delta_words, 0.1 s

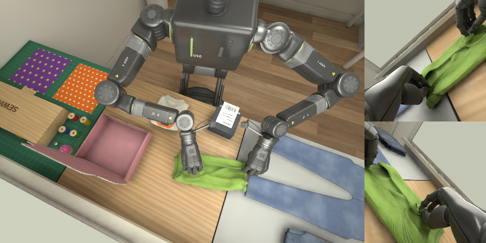R 48 735 80, 5 95 -31, 18 -32 -93, 0, tips 16 49 120, 25 56 125, 3 55 124, -13 51 122, -28 53 109. L 271 752 76, -10 96 -26, 37 28 89, 0, tips 15 -56 118, 22 -58 127, 4 -47 122, -13 -48 122, -27 -50 110. Base. Camera 779, -1 93 37, 100 1 0

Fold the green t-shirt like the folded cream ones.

R down 1 near 4t503521487i494483492m501492496r500500500l500500500 L left 1 down 1 near 5t505483489i498525489m500503499r500499500l500500500 B500500500
